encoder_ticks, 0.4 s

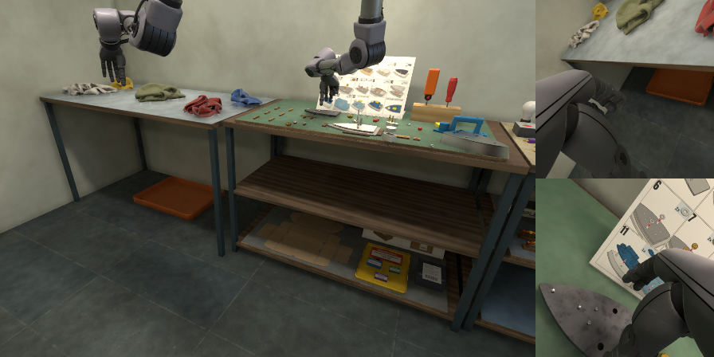R joints 1 12 80 -21 -62 64, 453 -440 860, -1 0 -100, 57 -82 -1, 96, tips 15 -13 123, 26 105 125, 5 106 125, -11 40 66, -27 38 59. L joints 21 21 80 23 -65 -4, 592 425 985, 0 0 -100, -100 0 0, 96, tips 15 12 123, 26 -105 124, 5 -106 125, -16 -106 122, -40 -102 103. Torso joints 611. Base. Camera -704 487 1141, 80 -42 -43, -47 -88 1
2064,2183,2956,1812,1345,2773,96,15,-13,123,26,105,125,5,106,125,-11,40,66,-27,38,59,2289,2289,2960,2304,1307,2004,96,15,12,123,26,-105,124,5,-106,125,-16,-106,122,-40,-102,103,611,0,0,2048

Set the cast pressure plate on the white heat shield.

2070,2179,2917,1800,1378,2787,94,15,-4,126,26,101,127,5,101,126,-11,40,65,-27,37,59,2290,2289,2960,2305,1307,2004,96,15,12,123,26,-105,124,5,-106,125,-16,-106,122,-40,-102,103,611,0,0,2048
